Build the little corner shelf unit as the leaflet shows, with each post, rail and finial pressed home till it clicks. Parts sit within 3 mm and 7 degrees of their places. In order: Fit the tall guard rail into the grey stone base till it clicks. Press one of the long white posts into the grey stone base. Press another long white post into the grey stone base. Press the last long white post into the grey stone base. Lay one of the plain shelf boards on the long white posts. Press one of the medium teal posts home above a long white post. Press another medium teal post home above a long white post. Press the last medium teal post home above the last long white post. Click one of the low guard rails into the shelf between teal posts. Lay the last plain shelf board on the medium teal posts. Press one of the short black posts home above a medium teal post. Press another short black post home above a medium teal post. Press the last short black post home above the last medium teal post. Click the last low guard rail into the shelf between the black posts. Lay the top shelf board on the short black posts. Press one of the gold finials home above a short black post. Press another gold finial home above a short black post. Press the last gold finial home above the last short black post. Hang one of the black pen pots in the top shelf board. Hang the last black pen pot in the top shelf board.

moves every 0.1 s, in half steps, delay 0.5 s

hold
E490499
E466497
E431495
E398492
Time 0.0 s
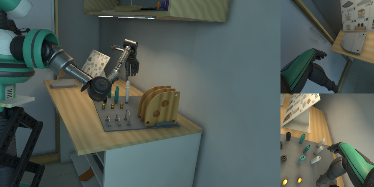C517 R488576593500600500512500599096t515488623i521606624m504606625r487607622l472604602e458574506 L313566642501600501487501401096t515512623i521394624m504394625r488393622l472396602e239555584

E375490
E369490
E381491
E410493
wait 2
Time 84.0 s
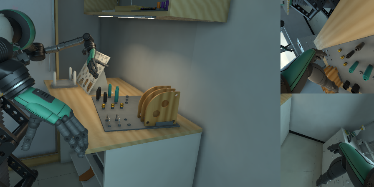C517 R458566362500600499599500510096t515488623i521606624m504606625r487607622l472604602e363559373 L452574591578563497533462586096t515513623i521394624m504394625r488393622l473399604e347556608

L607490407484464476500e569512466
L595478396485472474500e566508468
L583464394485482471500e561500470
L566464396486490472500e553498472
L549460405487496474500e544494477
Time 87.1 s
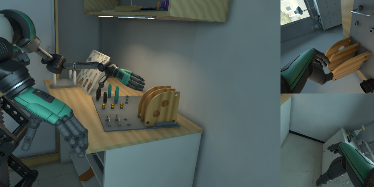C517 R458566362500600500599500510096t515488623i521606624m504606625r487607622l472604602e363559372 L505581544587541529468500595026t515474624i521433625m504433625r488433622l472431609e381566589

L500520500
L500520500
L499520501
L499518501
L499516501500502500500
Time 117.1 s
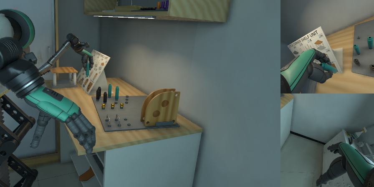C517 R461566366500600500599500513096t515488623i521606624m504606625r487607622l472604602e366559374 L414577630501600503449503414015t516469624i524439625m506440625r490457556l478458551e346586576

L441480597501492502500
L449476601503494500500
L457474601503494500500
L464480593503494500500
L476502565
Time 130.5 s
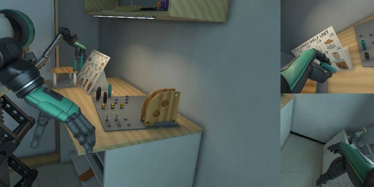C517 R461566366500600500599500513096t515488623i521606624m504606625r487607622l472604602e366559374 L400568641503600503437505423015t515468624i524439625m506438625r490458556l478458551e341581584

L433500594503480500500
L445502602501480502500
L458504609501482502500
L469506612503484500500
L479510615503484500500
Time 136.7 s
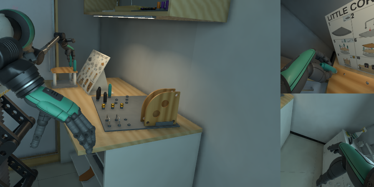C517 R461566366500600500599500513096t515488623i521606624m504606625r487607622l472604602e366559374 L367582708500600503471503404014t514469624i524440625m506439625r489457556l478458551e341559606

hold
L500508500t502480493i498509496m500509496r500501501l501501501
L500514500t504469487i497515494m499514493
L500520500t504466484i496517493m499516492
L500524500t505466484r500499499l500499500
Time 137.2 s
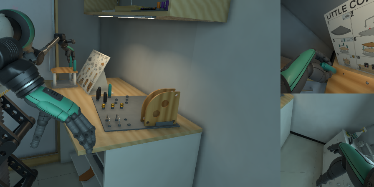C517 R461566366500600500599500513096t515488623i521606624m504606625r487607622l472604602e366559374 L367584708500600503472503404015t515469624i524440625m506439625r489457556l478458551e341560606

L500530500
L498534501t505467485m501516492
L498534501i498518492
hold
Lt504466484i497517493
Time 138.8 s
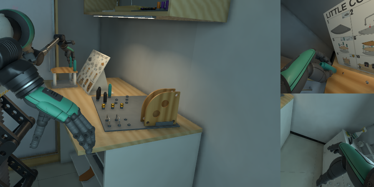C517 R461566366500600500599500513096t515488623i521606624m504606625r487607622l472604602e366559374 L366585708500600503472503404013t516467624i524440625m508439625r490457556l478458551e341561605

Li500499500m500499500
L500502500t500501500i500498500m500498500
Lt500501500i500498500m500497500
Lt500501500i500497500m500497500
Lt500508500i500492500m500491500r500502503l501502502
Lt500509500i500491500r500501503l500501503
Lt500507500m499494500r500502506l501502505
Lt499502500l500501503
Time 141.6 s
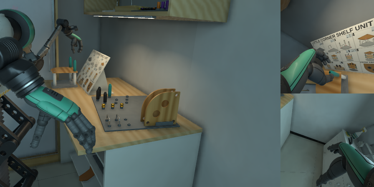C517 R461566366500600499599500513096t515488623i521606624m504606625r487607622l472604602e366559374 L393558665501600503448503415036t515479624i524428625m506427625r490460566l478461560e343570598

L582522423497518500500
L583524427499518498500
L584532432499518498500
L585542439499516498500
L586550450499516498500
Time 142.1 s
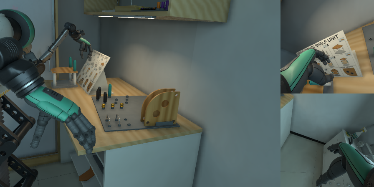C517 R461566366500600500599500513096t515488623i521606624m504606625r487607622l472604602e366559374 L414563645501600503435503424036t515479624i524428625m506427625r490460566l478461560e346574594

L586560459499514498500
L585566467500514500500
L582570473500512500500
L578568478500510497500
L561562482500508497500
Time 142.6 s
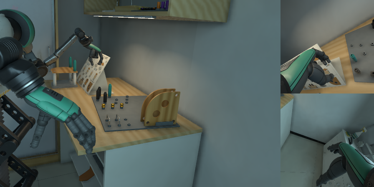C517 R461566366500600500599500513096t515488623i521606624m504606625r487607622l472604602e366559374 L435571629502600502425503434036t515479624i524428625m506427625r490460566l478461560e353575592

L535552492
L513536497
hold
hold
hold
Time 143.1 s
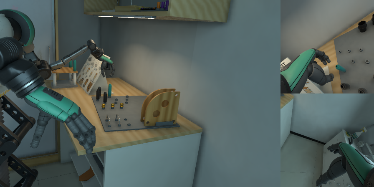C517 R461566366500600500599500513096t515488623i521606624m504606625r487607622l472604602e366559374 L455588622502600502418503442036t515479624i524428625m506427625r490460566l478461560e360577588

hold
L502520506499502498500t500498500i499500500
L502540509t501493499i499503500m500503500r500500499l501499499
L499560508t500499500i499500500m500501500r500499500l501500500
L501562504t500495499i500503500m500503500r500500499l500500499
L500558500t500502500i501500500m500501500r500500501l500500501
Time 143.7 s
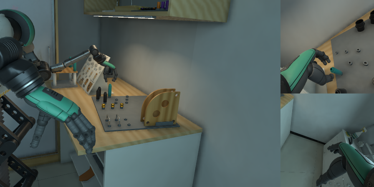C517 R461566366500600500599500513096t515488623i521606624m504606625r487607622l472604602e366559374 L457593621502600502418503443036t515479624i524428625m506427625r490460566l478461560e360578587

L500544500i500501500
L499526498m500499500
L500508500
hold
Lt500498500i500502500m500503500r500500499
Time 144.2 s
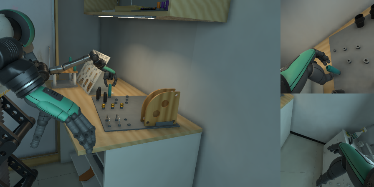C517 R461566366500600500599500513096t515488623i521606624m504606625r487607622l472604602e366559374 L457604622503600501417503444029t515474624i523430625m506430625r490460566l479461559e358580584

Lt500496500i500504500m500505500
Li500504500
Lt500497500i500504500m500505500
Lt500497500i500504500m500505500
Lt500497500i500504500m500505500
Lt500497500i500504500m500505500
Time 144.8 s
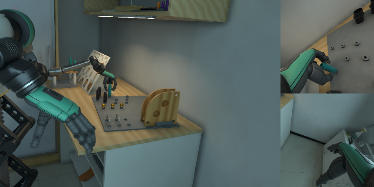C517 R461566366500600500599500513096t515488623i521606624m504606625r487607622l472604602e366559374 L457609622503600502417503444029t515475624i523431625m506431625r490460566l479461560e357581583

Lt500501500i500505500m500505500
Li500503500m500500499
Lt500495499i500501499m500501499l500500499
Lt500489498i500501499m500502499r500500498l500500497
Lt501488498i500502499m500504499r500500497l501500497
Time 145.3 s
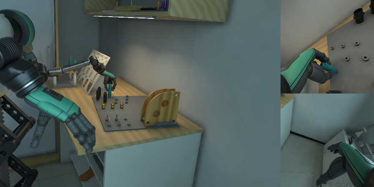C517 R461566366500600500599500513096t515488623i521606624m504606625r487607622l472604602e366559374 L457609622503600502417503444018t515471624i523437625m506438625r490460566l479461560e357581583

Lt501493498r500500497
Lt500493498i499504499m499506498r500500497l501499497
Lr500500497
Lt500492498i499504499r500500497l500500498
Lm500504498r500500497l500500498
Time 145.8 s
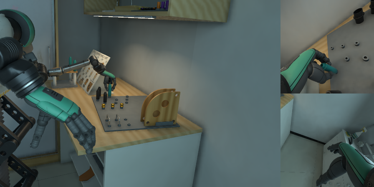C517 R461566366500600500599500513096t515488623i521606624m504606625r487607622l472604602e366559374 L457609622503600502417503444016t515470624i524439625m507439625r490460565l479461558e357581584

Ll500500498
L500490500t500491498m500505498r500499497l500499498
L500474500i499504499l500499498
L494456502500498500500
L485444504500496500500r500499499l500499499
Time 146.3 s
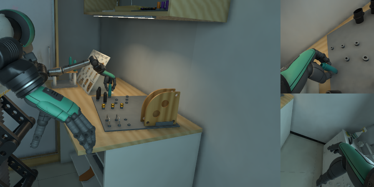C517 R461566366500600500599500513096t515488623i521606624m504606625r487607622l472604602e366559374 L457609622503600502417503444015t516470624i524439625m506440625r490460560l479460554e357581583

L474432509500492500500t501490498i500505499
L463414513500486500500r499498499
L456402513500484500500t501489497i499505498
L452394517500482500500
L446398520501480502500m500506497
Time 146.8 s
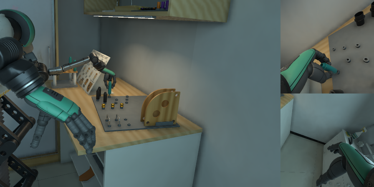C517 R461566366500600500599500513096t515488623i521606624m504606625r487607622l472604602e366559374 L456601623503600502418503442015t515470624i523439625m506440625r490459557l478459551e357580585

L439402520500478503500
L427414525498474501500
L415428530498468501500
L403452535501464502500
L398472537501462502500
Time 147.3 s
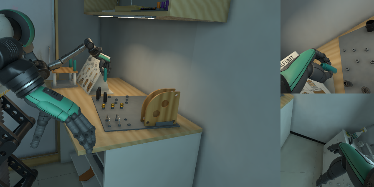C517 R461566366500600500599500513096t515488623i521606624m504606625r487607622l472604602e366559374 L445578627504600503427504432015t516470624i523439625m506440625r490457556l478458551e357576590

L395494539498460501500
L393512541498460501500
L392522539498460501500
L392526539501460502500
L393526541501460502500
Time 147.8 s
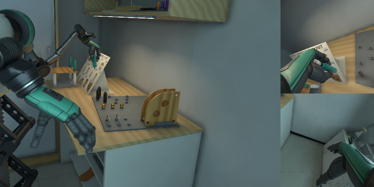C517 R461566366500600500599500513096t515488623i521606624m504606625r487607622l472604602e366559374 L423562634503600504449505414015t516470624i523439625m506441625r490457556l478458551e353575593

L393528541500460503500t499489497e454514473
L393526541500460503500e458510475
L393524541500460500500e462510477
L391516542500458500500e470506480
L390510540501458502500e475502489
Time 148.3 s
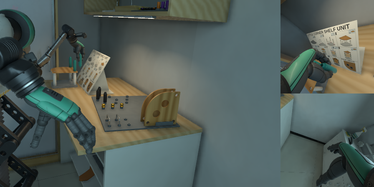C517 R461566366500600500599500513096t515488623i521606624m504606625r487607622l472604602e366559374 L396567644502600504481504402015t516470624i523439625m506441625r490457556l478458551e342580586

L395502539501460502500e479498497
L398502537500462503500e483496501
L421508530498470501500e487498498
L453524519500482500500
L481530508501492502500
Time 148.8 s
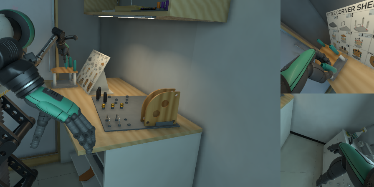C517 R461566366500600500599500513096t515488623i521606624m504606625r487607622l472604602e366559374 L369572654500600504516504401015t515470624i523439625m506441625r490457556l478458551e333582581

L496518501
hold
hold
hold
L494512502497500500500
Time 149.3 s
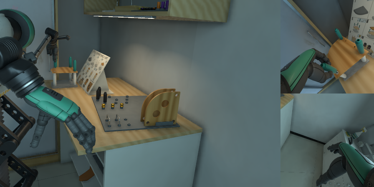C517 R461566366500600500599500513096t515488623i521606624m504606625r487607622l472604602e366559374 L352576660499600503536503407015t515470624i523439625m506441625r490457556l478458551e331582579

L490522503493500498500
L493524504
L498516501
L500514500
L500512500
hold
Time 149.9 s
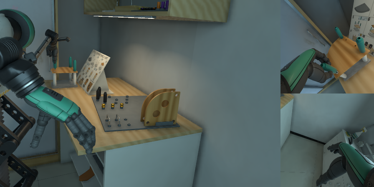C517 R461566366500600500599500513096t515488623i521606624m504606625r487607622l472604602e366559374 L352578660498600502537503407015t515470624i523439625m506441625r490457556l478458551e330583578

L500502500
hold
hold
L500504500t502480493i499508498m499510496r500500501
L500512500t503469487i498514495m499515493l501500501
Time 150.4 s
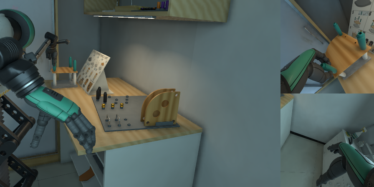C517 R461566366500600500599500513096t515488623i521606624m504606625r487607622l472604602e366559374 L351582660499600501537501407015t515470624i523439625m506441625r490457556l478458551e330584576

L500516500t504466484i498516494m499517491
L500516500t504466484i497518493m499518491r500500499
L500520500l500500499
L501524502
L501526502r500499499
hold
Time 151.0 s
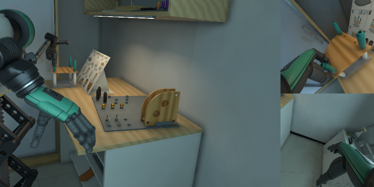C517 R461566366500600500599500513096t515488623i521606624m504606625r487607622l472604602e366559374 L351583660499600501537501407013t515468624i523439625m506441625r490457557l478458552e330584575

hold
L500514503
L498506501
L500500503
L500494500497500500500
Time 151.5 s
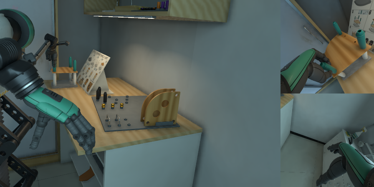C517 R461567365500600500599500513096t515488623i521606624m504606625r487607622l472604602e366559374 L351584659499600502536502407013t515468624i523439625m506441625r490457556l478458551e330585574

L500494500
hold
hold
L500498500t503473490i499514495m499513494
L500500500t501491497i500505498m500505498
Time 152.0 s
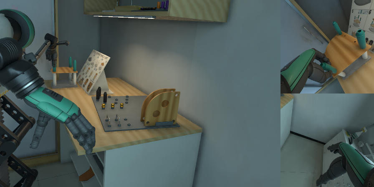C517 R461566366500600500599500513096t515488623i521606624m504606625r487607622l472604602e366559374 L351583660499600501536501407013t515468624i523440625m506441625r490457556l478458551e330584575

Lt500501500i500499500m500499500
Lt500501500i499498500m501498500
Lt500501500i499498500m500498500
Lt500501500i499498500m500498500
Lt500504500i500495500m500493500r500501501l500501501
Lt500509500i500490500m500488500r500501502
Lt500507500i501492500m500491500r500502506l501502505
